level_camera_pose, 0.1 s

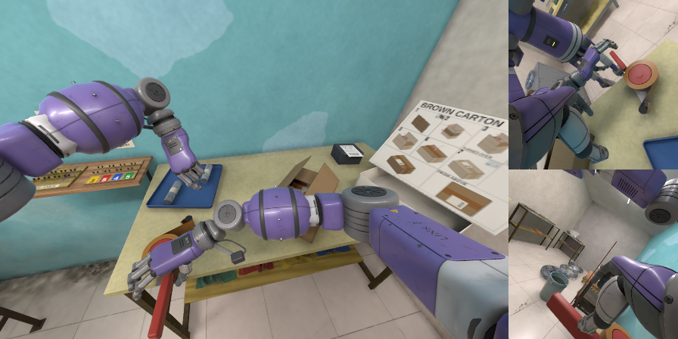R -213 442 147, -45 86 -25, -75 -52 -41, 68, tips 15 5 124, 21 88 125, 4 88 125, -13 89 122. L -172 313 386, 23 90 38, -36 -29 89, 43, tips 16 -7 125, 15 -87 125, 6 -43 74, -10 -40 66. Base. Camera 547, 0 60 80, 100 0 0
R447611287455586475425448459068t500500500i500500500m500500500r500500500 L457578347523590538464471589043t500500500i500500500m500500500r500500500 B500500500

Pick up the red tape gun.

R444619285455586476425448459068
